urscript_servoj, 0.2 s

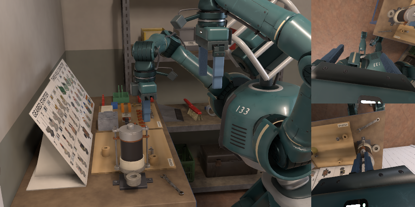R joints 130 23 -101 96 -53 93 66, 391 -56 232, -1 -1 -100, -8 100 -1, 9. L joints 170 37 -117 93 -27 114 -125, 263 188 417, 0 0 -100, 0 -100 0, 110. Torso joints 256. Base. Camera 502 987 625, -13 -94 -32, -99 14 -1
servoj([2.2657, 0.3995, -1.7558, 1.6798, -0.9258, 1.6201, 1.1472]) # right
rq_move(234) # right
servoj([2.9729, 0.6442, -2.0342, 1.6229, -0.4712, 1.9922, -2.1814]) # left
rq_move(0) # left
set_torso([0.256])
set_base([0.000, 0.000, 0.0000])

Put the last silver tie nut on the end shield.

servoj([2.2546, 0.4053, -1.7610, 1.7003, -0.9392, 1.5997, 1.1557]) # right
rq_move(240) # right
